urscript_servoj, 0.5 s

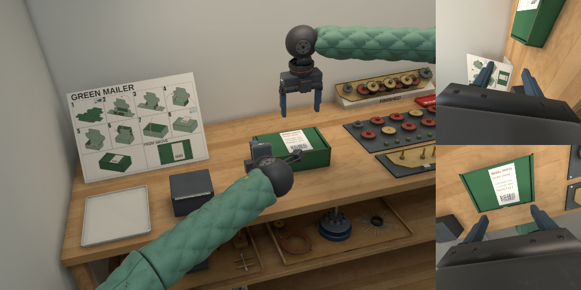R joints 110 21 -93 84 108 -96 76, 823 29 203, 0 0 -100, -23 -97 0, 90. L joints 95 65 -89 134 30 -60 -15, 740 221 153, 91 -21 -34, -34 7 -94, 60. Torso joints 452. Base. Camera -68 590 777, 80 -26 -55, -37 -92 -10
servoj([1.9186, 0.3656, -1.6277, 1.4665, 1.8794, -1.6672, 1.3350]) # right
rq_move(46) # right
servoj([1.6631, 1.1355, -1.5579, 2.3474, 0.5210, -1.0422, -0.2597]) # left
rq_move(115) # left
set_torso([0.452])
set_base([0.000, 0.000, 0.0000])

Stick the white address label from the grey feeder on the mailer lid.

halt
